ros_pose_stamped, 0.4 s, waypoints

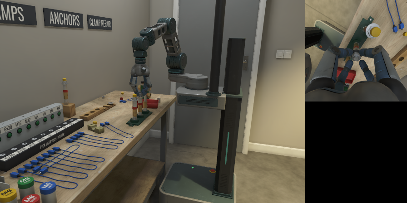R 323 347 155, 0 0 -100, 97 -24 0, 32, tips 0 -26 157, 26 0 157, 0 26 157, -26 0 157. Base. Camera -161 1585 452, 30 -92 -26, -95 -32 1
pose: {position: {x: 0.3228, y: 0.3474, z: 0.1546}, orientation: {x: -0.786, y: -0.618, z: -0.001, w: 0.001}}
gripper: {position: 0.0325}
thumb: {thumb_x: 0.0000, thumb_y: -0.0256, thumb_z: 0.1574}
index: {index_x: 0.0256, index_y: 0.0000, index_z: 0.1572}
middle: {middle_x: 0.0000, middle_y: 0.0259, middle_z: 0.1570}
ring: {ring_x: -0.0258, ring_y: 0.0000, ring_z: 0.1573}
base: {forward: 0.0000, left: 0.0000, turn_left: 0.000}

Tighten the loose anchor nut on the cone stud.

pose: {position: {x: 0.3227, y: 0.3469, z: 0.1548}, orientation: {x: -0.435, y: -0.901, z: -0.001, w: 0.001}}
gripper: {position: 0.0326}
thumb: {thumb_x: 0.0000, thumb_y: -0.0255, thumb_z: 0.1574}
index: {index_x: 0.0257, index_y: 0.0000, index_z: 0.1572}
middle: {middle_x: 0.0000, middle_y: 0.0256, middle_z: 0.1569}
ring: {ring_x: -0.0259, ring_y: 0.0000, ring_z: 0.1573}
base: {forward: 0.0002, left: 0.0000, turn_left: 0.000}
